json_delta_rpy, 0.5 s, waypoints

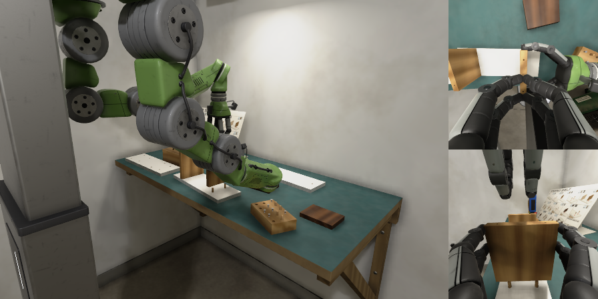R 521 113 149, 9 100 0, 100 -9 -1, 113, tips 19 -68 148, 18 62 148, -18 62 148, -18 -67 147. L 517 121 230, 0 0 -100, -9 -100 0, 0, tips 18 6 146, 18 -7 146, -18 -7 146, -18 6 146. Base. Camera -219 -672 503, 67 69 -28, 72 -69 0

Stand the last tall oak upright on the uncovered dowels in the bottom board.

{"right": {"position": {"x": -1.6, "y": 0.4, "z": -9.3}, "grip": 0.78, "thumb": {"thumb_x": 0.1, "thumb_y": 34.6, "thumb_z": 3.0}, "index": {"index_x": 0.0, "index_y": -66.1, "index_z": -11.5}, "middle": {"middle_x": 0.0, "middle_y": -66.2, "middle_z": -11.5}, "ring": {"ring_x": 0.0, "ring_y": 78.1, "ring_z": -14.0}}, "left": {"position": {"x": -0.3, "y": -0.2, "z": -15.3}, "rotation": {"roll": 0.1, "pitch": 0.0, "yaw": -0.1}, "thumb": {"thumb_x": 0.0, "thumb_y": -2.4, "thumb_z": -1.4}, "index": {"index_x": 0.0, "index_y": 5.3, "index_z": -1.9}, "middle": {"middle_x": 0.0, "middle_y": 3.0, "middle_z": -2.0}, "ring": {"ring_x": 0.0, "ring_y": -3.0, "ring_z": -2.0}}, "base": {"forward": 0.3, "left": 0.2, "turn_left": 0.0}}
